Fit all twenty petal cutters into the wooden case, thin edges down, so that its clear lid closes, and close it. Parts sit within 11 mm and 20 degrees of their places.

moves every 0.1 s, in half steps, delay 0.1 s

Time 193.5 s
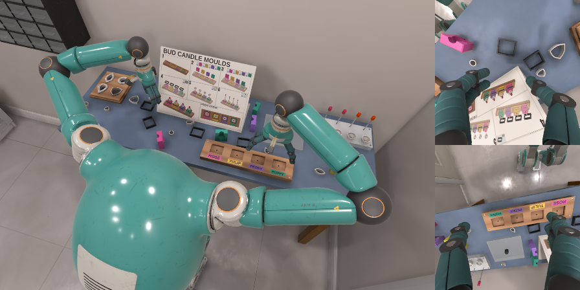C557 R551681361500600500409500541126t500425646i512574647m488574647e592641301 L441699440500600500445500583063t500541646i512461647m488461647e367653427

L580534477e572520539
L580534477
L578532478
L576534480
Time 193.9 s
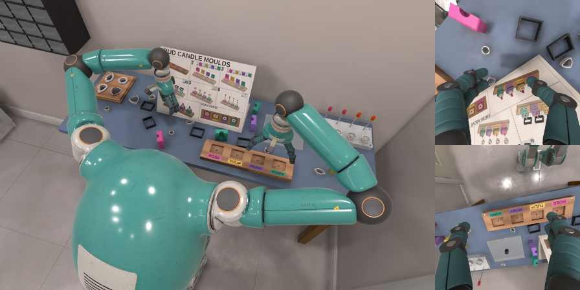C557 R551681361500600500409500541126t500425646i512574647m488574647e592641302 L459706435500600500445500583066t500542646i512459647m488459647e382657436

L570530481
L562528481
L555524486
L545522489
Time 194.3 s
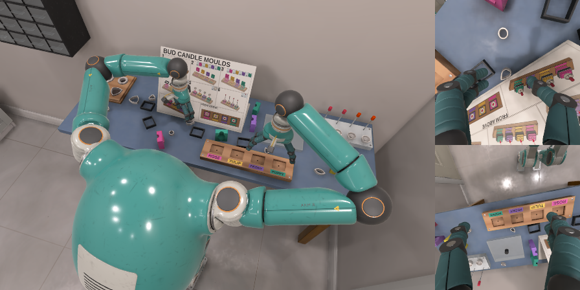C557 R551681361500600500409500541126t500425646i512574647m488574647e592641302 L473713431500600500445500583066t500542646i512459646m488459647e398662440

L535522490
L527520491
L516518496
L506516497
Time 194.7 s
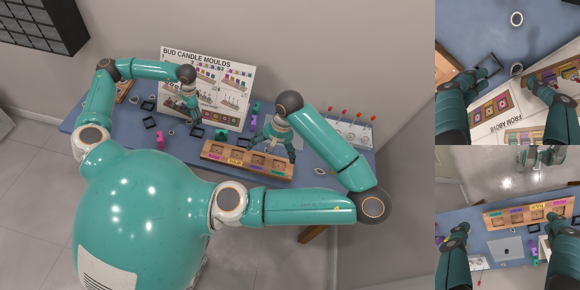C557 R551681361500600500409500541126t500425646i512574647m488574647e592641301 L480717429500600500445500583066t500542646i512459646m488459647e406665441

L502512500
L502506500
hold
L500502500
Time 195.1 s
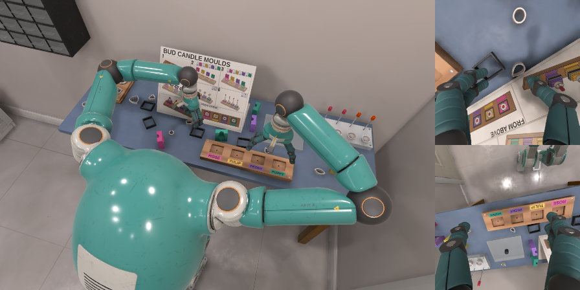C557 R551681361500600500409500541126t500425646i512574647m488574647e592641301 L481719429500600500445500583066t500542646i512459646m488459647e407667441

hold
hold
hold
L497490488499496494500
L494482477499490486500
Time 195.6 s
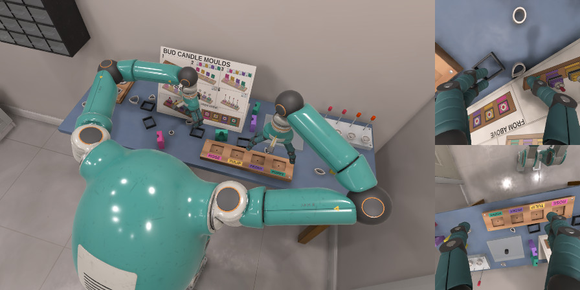C557 R551681361500600500409500541126t500425646i512574647m488574647e592641301 L481720429500600500445500583066t500542646i512459646m488459647e407667441

L492480467499482474500
L496488466496476466500
L503512488494474462500
L509536513494476464500e432530487
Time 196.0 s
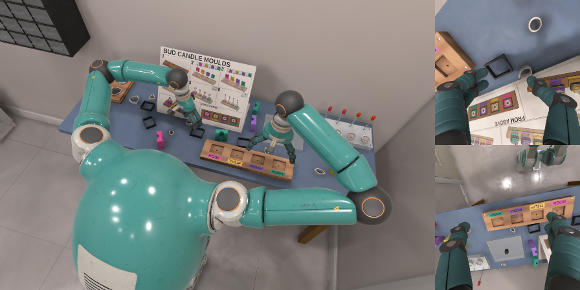C557 R551681361500600500409500541126t500425646i512574647m488574647e592641301 L480716423518598500436512576066t500542646i512459646m488459647e398667440

L508542523495484474500
L506534519497492486500
L503524512497496494500
L500518504
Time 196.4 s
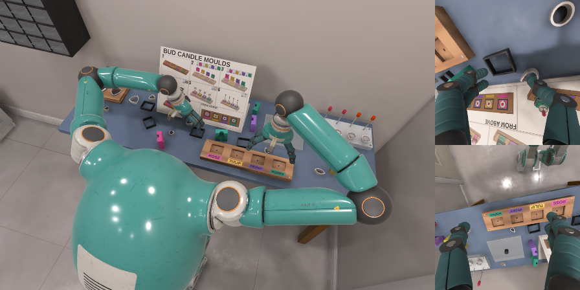C557 R551681361500600500409500541126t500425646i512574647m488574647e592641301 L482723426536593500430527567066t500542646i512459646m488459647e388673438

L500514500
L500510500
L500506500
hold
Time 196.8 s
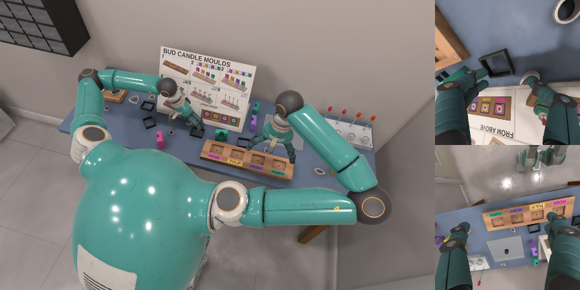C557 R551681361500600500409500541126t500425646i512574647m488574647e592641301 L482726426537593500430528566066t500542646i512459646m488459647e387675438

L498502498
L496500496
L493500493
L491500491
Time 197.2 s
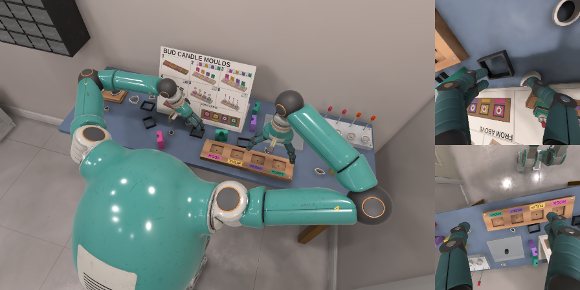C557 R551681361500600500409500541126t500425646i512574647m488574647e592641301 L482727426537593500430528566066t500542646i512459646m488459647e387675438

L489500487
L486500485
L484500484
L482500484
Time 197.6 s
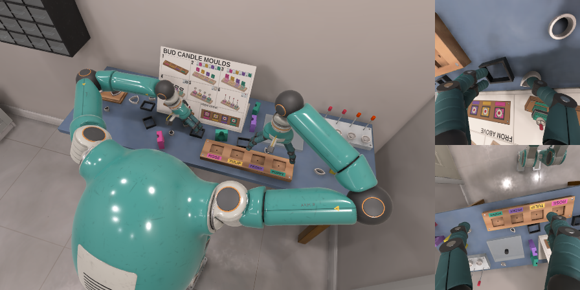C557 R551681361500600500409500541126t500425646i512574647m488574647e592641301 L480727423537593500430528566066t500542646i512459646m488459647e385675437

L482500484
L482500484
L484502484
L486502485
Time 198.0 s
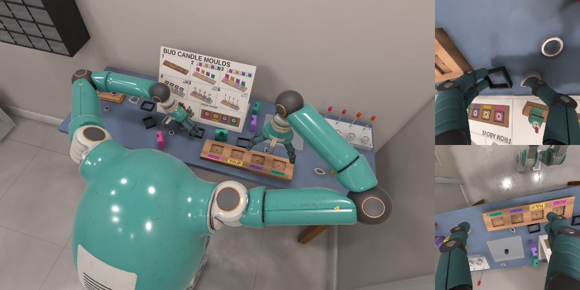C557 R551681361500600500409500541126t500425646i512574647m488574647e592641301 L476727420537593500430528566066t500542646i512459646m488459647e381674436

L487500487
L489498489
L491500491
L495500494
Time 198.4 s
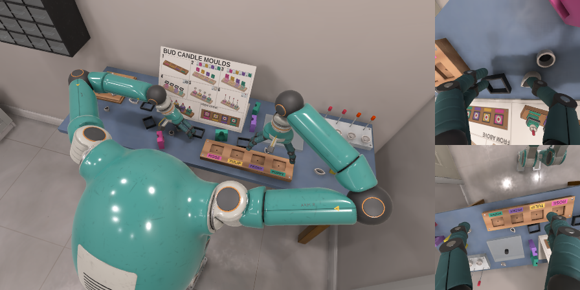C557 R551681361500600500409500541126t500425646i512574647m488574647e592641301 L473727417537593500430528566066t500542646i512459646m488459647e379674435

L498498496
L498498496
L496496496
L496492496
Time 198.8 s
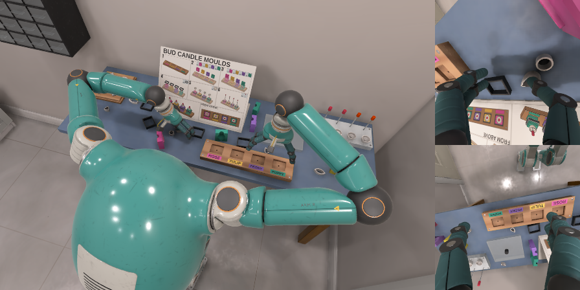C557 R551681361500600500409500541126t500425646i512574647m488574647e592641301 L472727416537593500430528566066t500542646i512459646m488459647e378673435

L498486498
L498484498e498484500
hold
hold
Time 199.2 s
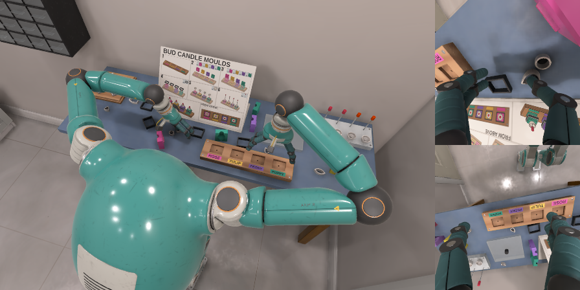C557 R551681361500600500409500541126t500425646i512574647m488574647e592641301 L472724415537593500430528566066t500542646i512459646m488459647e378671435

hold
L500494500502504500500t500496500i500504500m500504500
L500486502504510504500t500488500i500512500m500512500
L500476502509522509500t500488500i500512500
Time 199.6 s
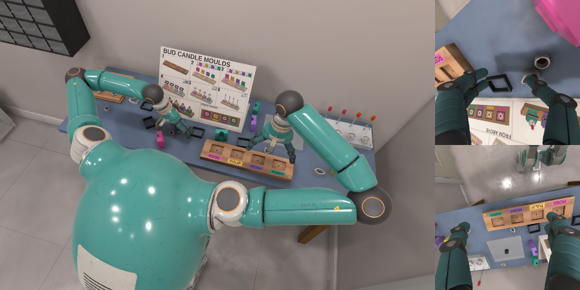C557 R551681361500600500409500541126t500425646i512574647m488574647e592641301 L471723415537593500431528567065t500542646i512460646m488459647e378671435

L500470504512538515500t500488500i500512500m500512500
L497468510514550521500t500498500i500502500m500502500
L492470517514554523500t500494499i500504499m500505499
L486480524512556523500t500498500i500501500m500502500
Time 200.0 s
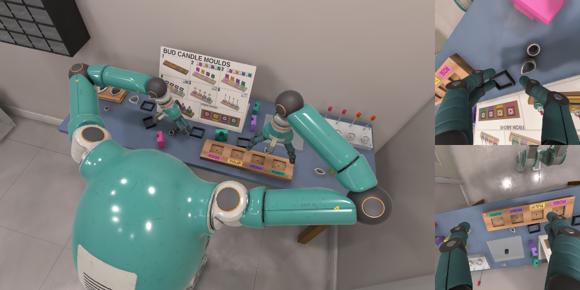C557 R551681361500600500409500541126t500425646i512574647m488574647e592641301 L471718416527596499448515584040t500529646i512472647m488472647e383667437

L485494528510558521500t500495499i500503500m500504499
L487512528508560521500t500498500m500503500
L490524521506558521500t500498500i500501500m500502500e527500507
L493532513506548517500t500495499i500503499m500504499
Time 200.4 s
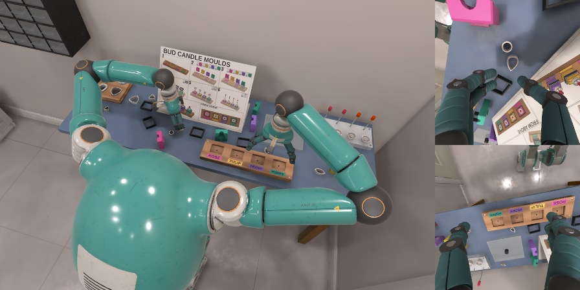C557 R551681361500600500409500541126t500425646i512574647m488574647e592641301 L468716422511599499487503599034t500525645i512474646m488475646e388665438

L497532508503538514500t500499500i500501500m500501500
L500524502501522508500t500496499i500503499m500503499
L500514502500508504500t500502501i500501501m500500501
hold
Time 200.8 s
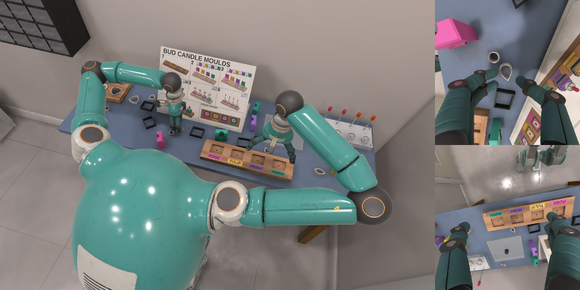C557 R551681361500600500409500541126t500425646i512574647m488574647e592641301 L466722424501600499515501599029t500522645i512476646m488477646e393667439

L500504500
Lt500501500
hold
hold
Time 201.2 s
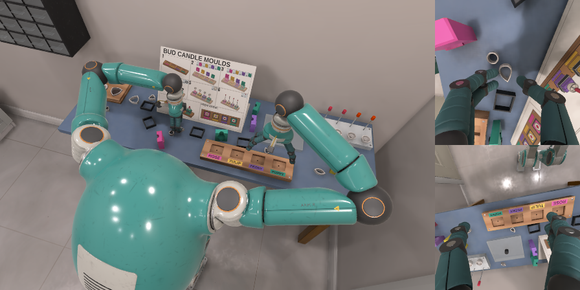C557 R551681361500600500409500541126t500425646i512574647m488574647e592641301 L466723424500600499515501599030t500524646i512476647m488477647e393667439

L500486500
L500474500
L500478500
hold
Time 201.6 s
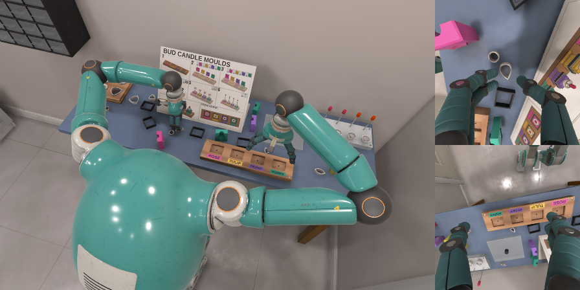C557 R551681361500600500409500541126t500425646i512574647m488574647e592641301 L467720424500600499515501599030t500524645i512477647m488477647e393666439

hold
L500502500
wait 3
L498492498t500507500i500493500m500493500
L496486496500504500500
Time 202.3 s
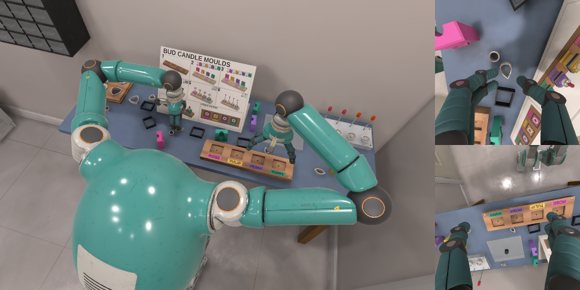C557 R551681361500600500409500541126t500425646i512574647m488574647e592641301 L466720424500600499515501599030t500524645i512476647m488477647e393666439

L496488496500520500500
L498498496500538500500
L498504498500564500500
L498506498500586500500
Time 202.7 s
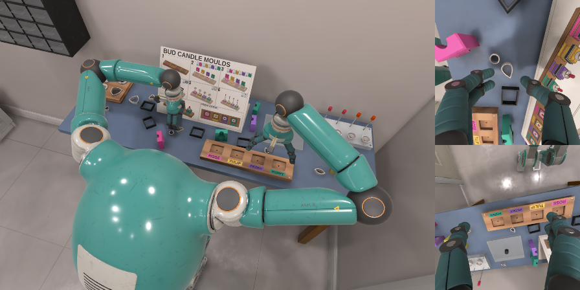C557 R551681361500600500409500541126t500425646i512574647m488574647e592641301 L466718423500600499535501594044t500531645i512470647m488470647e393665439

L500504498500600500500
L500504498500606500500e502500500
L500506500502606502500
L498506500502606502500
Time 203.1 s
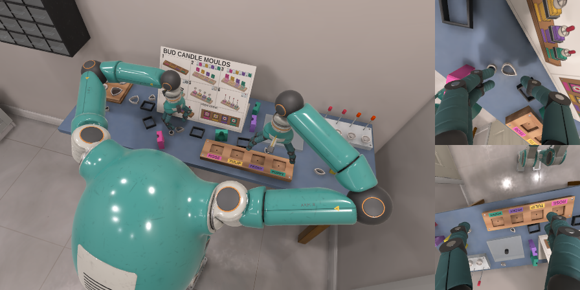C557 R551681361500600500409500541126t500425646i512574647m488574647e592640301 L465719423500600499589501546044t500531645i512470647m488470647e393666439

L500506498500608500500
L500504498500608500500
L500506500500606502500
L500506500500604502500
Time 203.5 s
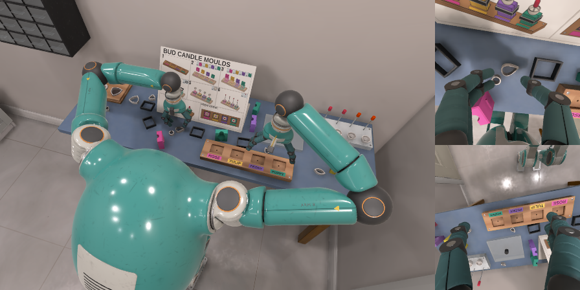C557 R551681361500600500409500541126t500425646i512574647m488574647e592640301 L465720423499600500595501469044t500531645i512470647m488470647e393668439

L500504500500598500500e498500500
L498504500500586500500
L498504500500570500500
L500504500500554500500
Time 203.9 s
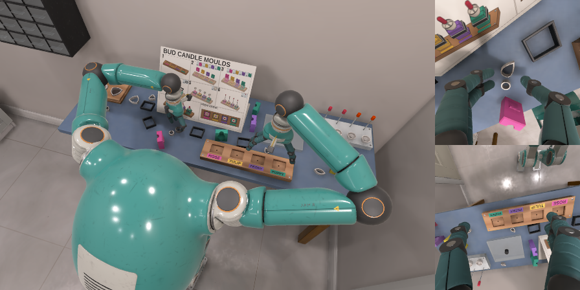C557 R551681361500600500409500541126t500425646i512574647m488574647e592641301 L465721423499600500555501416044t500531645i512470647m488470647e393669439

L500508500500534500500
L500510500500516500500
L500508500500506500500
L500504500
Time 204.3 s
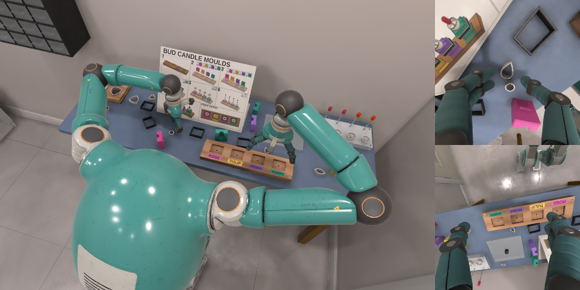C557 R551681361500600500409500541126t500425646i512574647m488574647e592641301 L465723423500600500535501406044t500531645i512470647m488470647e393670439

L500502500
L500502500500500500500
hold
hold
hold
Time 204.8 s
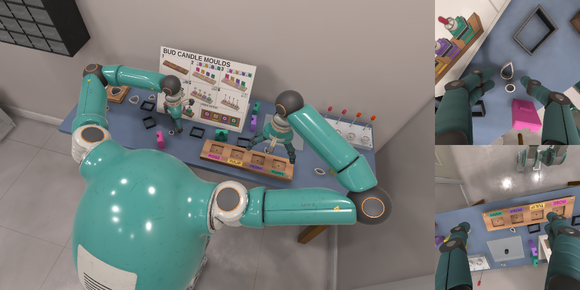C557 R551681361500600500409500541126t500425646i512574647m488574647e592641301 L465724423500600500535501406044t500531645i512470647m488470647e393670439

L502510500500502500500t500495500i500506500m500506500
L502522498
L502528498500502500500t500495500i500506500
L502526498500502500500t500495500i500506500m500506500
L502520500t500495500i500506500m500506500
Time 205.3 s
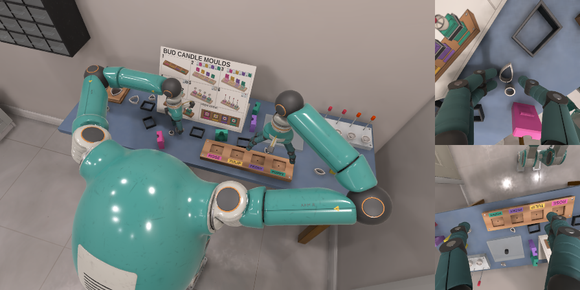C557 R551681361500600500409500541126t500425646i512574647m488574647e592641301 L465727422500600501533501406034t500527645i512475647m488475647e393672439

L500512500t500495500i500506500m500506500
Lt500495500i500506500m500506500
Lt500495500i500506500m500506500
Lt500495500i500506500m500506500
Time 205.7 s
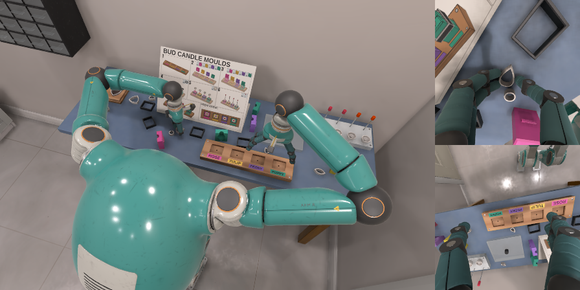C557 R551681361500600500409500541126t500425646i512574647m488574647e592641301 L466730422500600500533501406022t500521645i512481647m488482647e393674439

Lt500498499i500502499m500502499
Lt500495498i500504498m500504498
Lt500491496i500506497m500506497
Li500507497
Lt500490497m500507498
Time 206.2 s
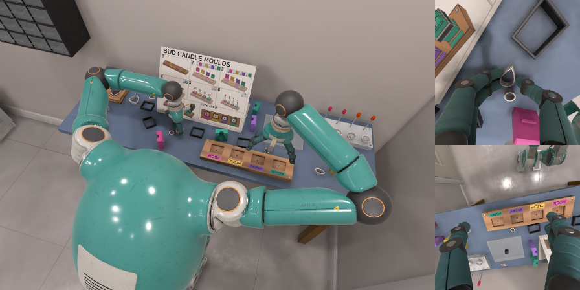C557 R551681361500600500409500541126t500425646i512574647m488574647e592641301 L466730422500600501533501406018t500519645i512484647m488484647e393674439

L500498500t500491497
L500480500
L500458500
L500440500
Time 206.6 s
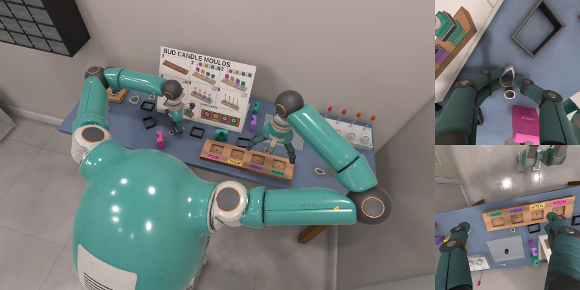C557 R551681361500600500409500541126t500425646i512574647m488574647e592641301 L465727422499600501533501406018t500519645i512484646m488484647e393673439

L500434500e504458500
L500442500
L500458500
L500480500
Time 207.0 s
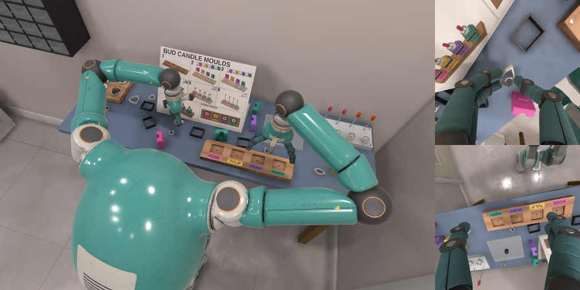C557 R551681361500600500409500541126t500425646i512574647m488574647e592640301 L466715422500600501533501406018t500519645i512484646m488484647e394666439

L500492500
hold
hold
L500500500 B500501501
B499505503
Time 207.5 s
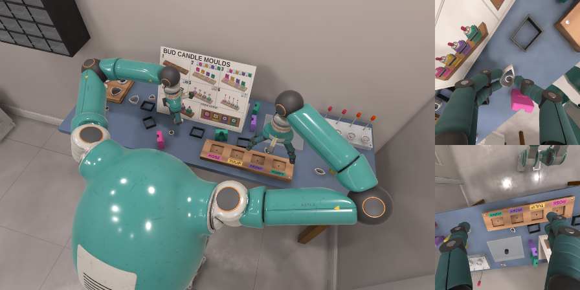C557 R551681361500600500409500541126t500425646i512574647m488574647e592640301 L465713422499600501533501406018t500519645i512484646m488484647e394664439

B497511506
B495516510
B493521514
B492526517
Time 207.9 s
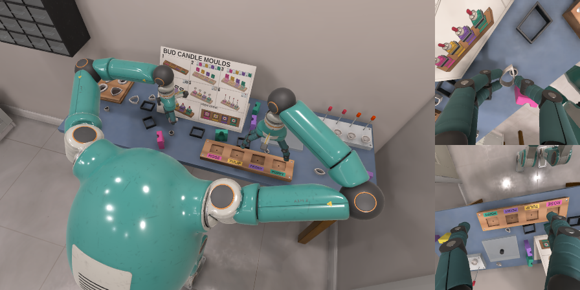C557 R545681364500600500408500539126t500425646i512574647m488574647e588640304 L458713423499600500535501406018t500519645i512484646m488484647e388664439

B491530519
B491532520
B490534522
B489536522
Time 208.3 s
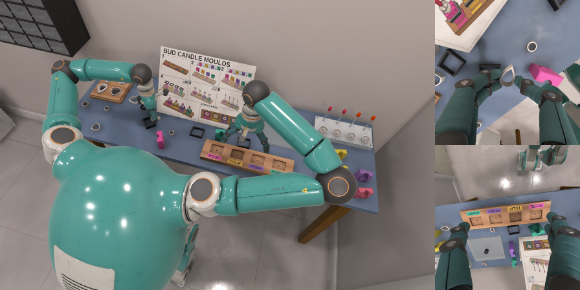C557 R528681371500600500406500533126t500425646i512574647m488574647e575640313 L438713425499600500540501409018t500519645i512484646m488484647e368664437

B489536523
B489535523
B489535522
B490533520
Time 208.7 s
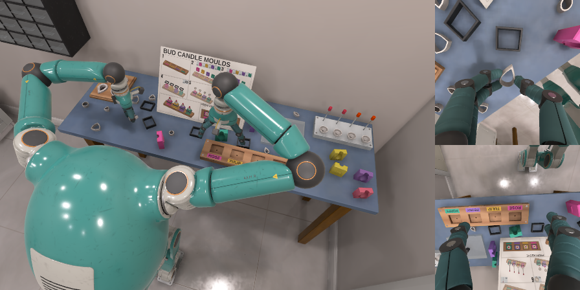C557 R508681378500600499404500527126t500425646i512574647m488574647e559640324 L414713426500600500547501412018t500519645i512484646m488484647e344664432

B491529519
B492525517
B494521513
B496516510
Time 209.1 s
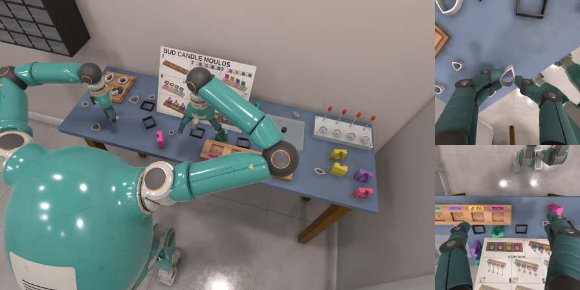C557 R492681382500600500402500522126t500425646i512574647m488574647e545640331 L396713425500600500551501414018t500519645i512484646m488484647e324664427

B497510507
B498505504
hold
hold
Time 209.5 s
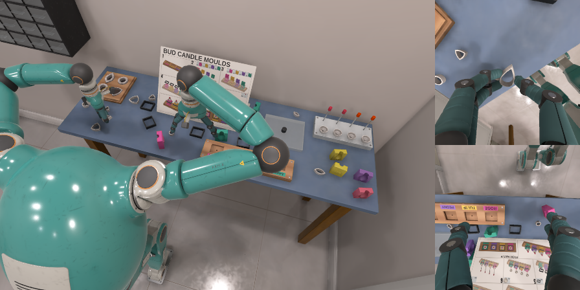C557 R486681383500600500402500520126t500425646i512574647m488574647e540640334 L390713424500600500553501415018t500519645i512484646m488484647e316664425

hold
hold
hold
L502480500
L504458504500502500500
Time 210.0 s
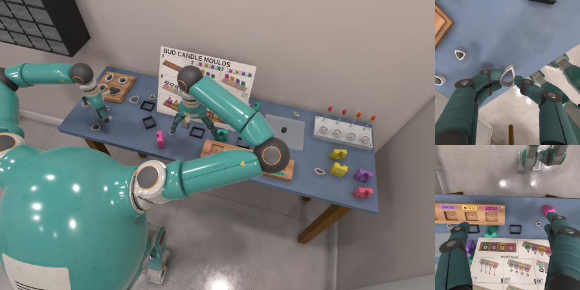C557 R487681383500600500402500520126t500425646i512574647m488574647e540640334 L390713424499600500553501415018t500519645i512484646m488484647e316664425

L515446510500516500500
L530446521500532500500e535466510
L550460533500548500500e548462513
L561478542500558502500
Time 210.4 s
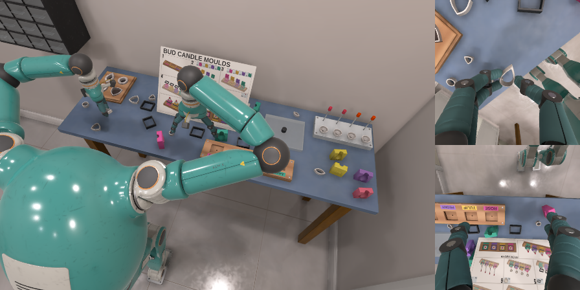C557 R487681383500600500402500520126t500425646i512574647m488574647e540640334 L393703427500600501542501409018t500519645i512484646m488484647e321659427

L561492544500556500500
L554502539500546500500e558520516
L541504530502532500500
L530510521502518500500
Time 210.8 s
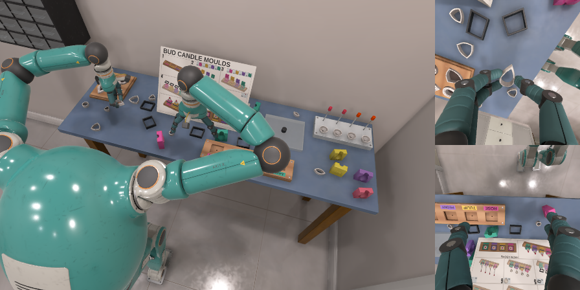C557 R487681383500600499402500520126t500425646i512574647m488574647e540640334 L406700436500600500505500400018t500519645i512484646m488484647e334658430

L517508512502508496500
L504506504499502490500
L496506500500500482500
L496510500499500474500
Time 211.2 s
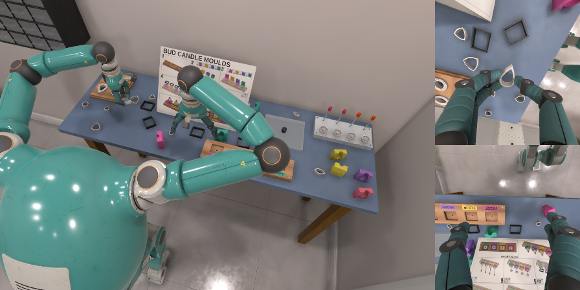C557 R487681383500600500402500520126t500425646i512574647m488574647e540640334 L410702439503600500496500400018t500519645i512484646m488484647e336660431

L496514500498500466500
L496520500498500460500
L494522501498500458500
L494524501497500456500
